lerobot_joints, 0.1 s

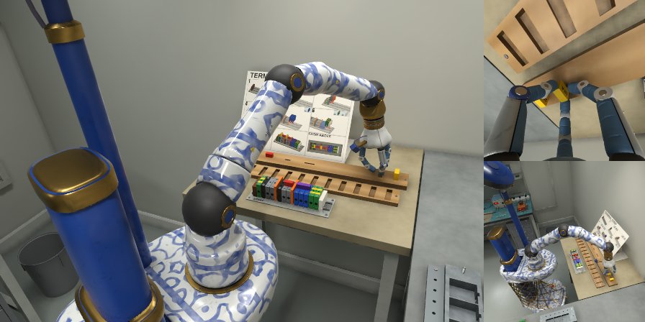R joints -10 54 -24 65 12 60 -59, 668 -64 41, 7 -17 -98, 65 76 -8, 24, tips 0 -21 147, 13 8 145, -20 13 147. Torso joints 480. Base. Camera -259 -495 675, 56 65 -51, 72 -68 -9
{"j1.pos": -10.5, "j2.pos": 53.7, "j3.pos": -24.4, "j4.pos": 65.2, "j5.pos": 11.9, "j6.pos": 59.5, "j7.pos": -59.2, "grip.pos": 17, "thumb_x.pos": 0.0, "thumb_y.pos": -20.9, "thumb_z.pos": 146.7, "index_x.pos": 12.6, "index_y.pos": 7.6, "index_z.pos": 144.8, "middle_x.pos": -19.9, "middle_y.pos": 13.3, "middle_z.pos": 146.6, "t1.pos": 480.4, "forward.pos": 0.0, "left.pos": 0.0, "turn_left.pos": 0.0}

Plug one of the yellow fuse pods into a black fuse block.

{"j1.pos": -10.5, "j2.pos": 52.1, "j3.pos": -24.6, "j4.pos": 64.2, "j5.pos": 11.4, "j6.pos": 62.1, "j7.pos": -59.1, "grip.pos": 1, "thumb_x.pos": 0.0, "thumb_y.pos": -6.7, "thumb_z.pos": 141.1, "index_x.pos": 3.1, "index_y.pos": 1.6, "index_z.pos": 138.7, "middle_x.pos": -2.9, "middle_y.pos": 1.3, "middle_z.pos": 137.6, "t1.pos": 480.5, "forward.pos": 0.0, "left.pos": 0.0, "turn_left.pos": 0.0}
